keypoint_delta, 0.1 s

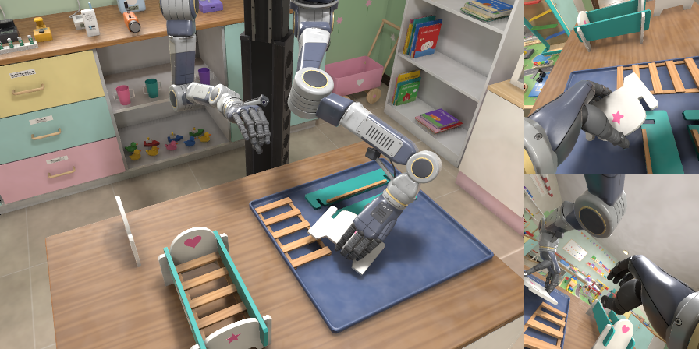R -7 615 849, 30 49 -82, 26 -87 -42, 34, tips 15 22 124, 21 71 125, 4 71 125, -12 72 121, -27 74 110. L 215 776 699, -19 93 31, 67 -11 74, 96, tips 16 10 124, 21 -103 125, 3 -101 125, -13 -102 121, -28 -97 106. Base. Camera 1609, -1 64 77, 100 1 0

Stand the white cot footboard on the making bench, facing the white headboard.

R500500500499504502501496498t500500500m500500500r500500500l500500500 L503496495487496497505496518t499489503i500506502m500506500r500503501
